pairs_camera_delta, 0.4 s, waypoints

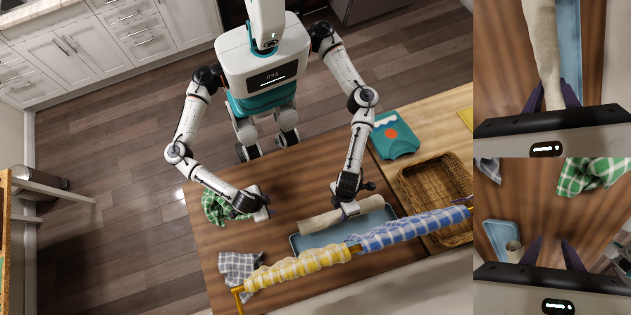R 139 196 1042, 45 20 87, -31 -88 36, 50. L 422 231 1025, 22 59 78, 25 74 -63, 40. Base. Camera 1976, -14 -34 -93

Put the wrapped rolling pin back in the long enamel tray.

R: position x=+0 y=+0 z=+0 rotation rx=-0.1 ry=+0.0 rz=+0.1 | L: position x=+0 y=+0 z=-1 rotation rx=+0.0 ry=+0.0 rz=+0.0 grip=-5 | base forward=+18 left=+0 turn_left=+0.0
